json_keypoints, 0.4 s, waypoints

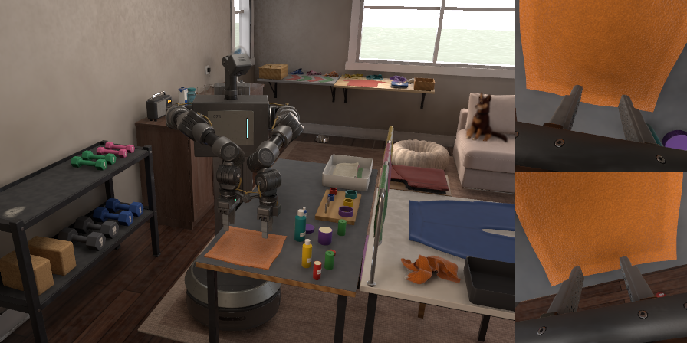R 621 9 80, 0 0 -100, 93 -36 0, 49. L 676 154 80, 0 0 -100, -94 35 0, 50. Base. Camera 2166 80 906, -93 2 -36, 2 100 1
{"right": {"points": [621.4, 8.6, 200.4, 588.7, 21.1, 80.5, 653.4, -3.7, 80.4]}, "left": {"points": [675.7, 154.0, 199.8, 643.0, 166.1, 79.8, 708.2, 141.8, 79.8]}, "base": [0.0, 0.0, 0.000]}

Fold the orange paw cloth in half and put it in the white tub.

{"right": {"points": [624.0, 9.1, 136.4, 591.9, 21.6, 16.4, 656.5, -3.1, 16.5]}, "left": {"points": [677.5, 154.4, 136.1, 645.2, 166.5, 16.0, 710.4, 142.2, 16.2]}}
